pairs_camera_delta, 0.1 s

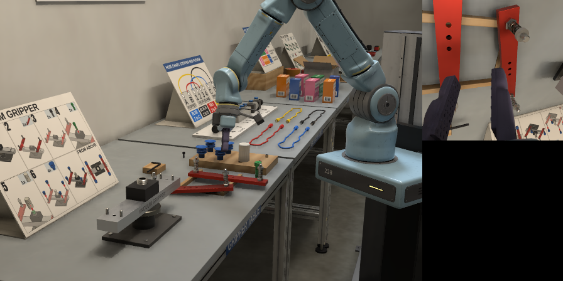R 41 17 1586, -8 99 -10, 7 -9 -99, 34. Base. Camera 511, 1 -97 -25

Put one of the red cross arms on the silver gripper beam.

position x=-2 y=+2 z=+4 rotation rx=-0.2 ry=-20.2 rz=+2.0 | base forward=+0 left=+0 turn_left=+0.0
